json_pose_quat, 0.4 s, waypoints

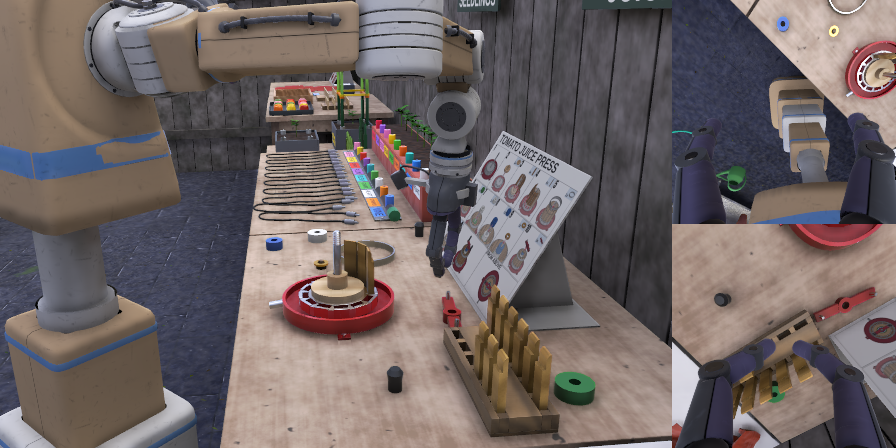R 340 -492 171, 8 9 -99, 97 21 9, 17, tips 0 -17 146, 0 17 146. L 396 103 422, 0 0 -100, 0 -100 0, 126, tips 0 75 146, 0 -74 147. Base. Camera -453 -960 533, 72 62 -31, 65 -76 -2
{"right": {"position": [0.340, -0.492, 0.171], "rotation": [0.001, 0.628, 0.776, 0.058], "gripper": 0.017, "thumb": [0.000, -0.017, 0.146], "index": [0.000, 0.017, 0.146]}, "left": {"position": [0.396, 0.103, 0.422], "rotation": [0.001, -1.000, 0.000, 0.001], "gripper": 0.126, "thumb": [0.000, 0.075, 0.146], "index": [0.000, -0.074, 0.147]}, "base": [0.000, 0.000, 0.000]}

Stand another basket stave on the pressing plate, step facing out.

{"right": {"position": [0.319, -0.546, 0.168], "rotation": [-0.019, 0.806, 0.582, 0.107]}, "left": {"position": [0.396, 0.104, 0.422]}}
